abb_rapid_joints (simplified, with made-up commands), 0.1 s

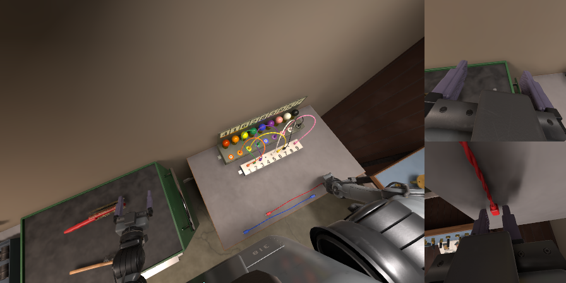R joints -27 57 -46 53 6 -28 -28, 14 -749 24, 1 -63 -78, 100 1 1, 26. L joints -50 6 6 137 -10 -20 -3, 351 247 350, 91 -12 -40, -21 -96 -18, 94. Torso joints 680. Base. Head -25 68. Camera 211 -24 988, 33 -15 -93, -42 -91 0
T_ROB_R: MoveAbsJ [-26.6,57.2,-46.1,53.2,5.8,-28.1,-27.5], v10, fine, tool0;
T_ROB_R: g_MoveTo 25.9;
T_ROB_L: MoveAbsJ [-49.5,6.0,5.5,137.1,-10.0,-20.5,-2.9], v10, fine, tool0;
T_ROB_L: g_MoveTo 94.0;
Set_torso [680.4];
Set_base [0.0,0.0,0.0];
Set_head [-24.9,68.4];

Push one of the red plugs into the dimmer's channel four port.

T_ROB_R: MoveAbsJ [-25.4,55.7,-46.5,50.9,6.3,-27.4,-28.3], v100, fine, tool0;
Set_head [-24.8,68.4];
